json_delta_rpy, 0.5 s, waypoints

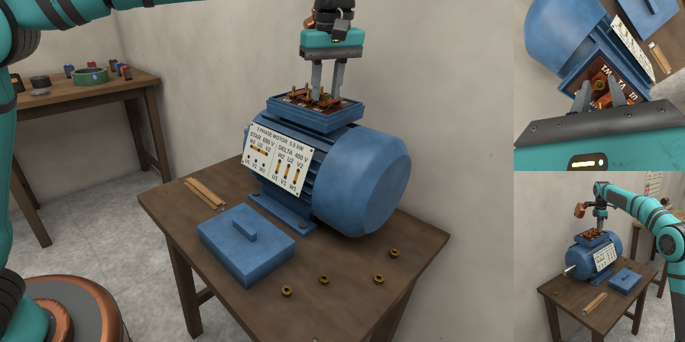R 830 -173 314, 3 4 -100, -94 35 -1, 31. Base. Camera 415 -633 489, 41 75 -52, 88 -48 -1

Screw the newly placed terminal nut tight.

{"arm": {"position": {"x": -0.1, "y": -0.1, "z": -0.1}, "rotation": {"roll": -2.2, "pitch": 1.5, "yaw": 64.7}}, "base": {"forward": -0.2, "left": 0.1, "turn_left": 0.0}}
